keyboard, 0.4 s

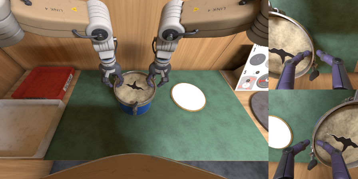R 109 421 339, 0 100 0, -100 0 0, 17, tips 0 -17 146, 0 16 146. L -102 421 339, 0 100 0, -100 0 1, 16, tips 0 17 146, 0 -17 146. Base. Head 0 53. Camera 580, 0 80 59, 100 0 0

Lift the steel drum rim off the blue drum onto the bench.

R> f1 x7 thumb 0 3 0 index 0 -3 0 L> x8 thumb 0 -5 0 index 0 4 0
